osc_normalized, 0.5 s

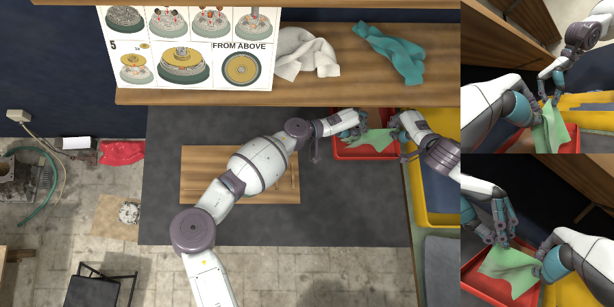R 914 -95 159, 12 3 -99, 97 21 12, 0, tips 23 51 152, 30 70 154, 6 69 153. L 896 14 165, 14 -74 -66, -60 47 -65, 0, tips 18 -47 154, 27 -63 155, 6 -65 155. Base. Camera 458 383 1209, 25 5 -97, 19 -98 0

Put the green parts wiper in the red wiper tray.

[0.164, 0.035, -0.182, -0.001, 0.005, -0.016, 1.00, 0.000, 0.000, 0.000, 0.000, 0.000, 0.000, 0.000, 0.000, 0.000, 0.175, 0.032, -0.170, -0.006, 0.157, 0.098, 1.00, 0.000, 0.000, 0.000, 0.000, 0.000, 0.000, 0.000, 0.000, 0.000, 0.000, 0.000, 0.000]
